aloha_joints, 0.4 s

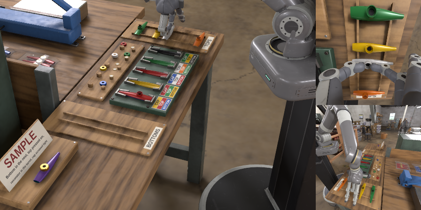R joints 35 47 -35 98 19 51 25, 329 -512 17, -3 -4 -100, -55 -83 5, 14, tips 0 -21 158, 30 114 166, 0 16 160, -30 111 168. Torso joints 793. Base. Camera 790 1213 976, -19 -78 -60, -97 23 1
[0.616, 0.814, -0.607, 1.712, 0.328, 0.898, 0.440, 0.09, 0.000, -0.021, 0.158, 0.030, 0.114, 0.166, 0.000, 0.016, 0.160, -0.030, 0.111, 0.168, 0.793, 0.000, 0.000, 0.000]

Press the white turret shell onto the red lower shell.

[0.538, 0.672, -0.589, 1.823, 0.236, 0.879, 0.319, 0.00, 0.000, -0.016, 0.156, 0.030, 0.112, 0.168, 0.000, 0.009, 0.157, -0.030, 0.111, 0.168, 0.793, 0.000, 0.000, 0.000]
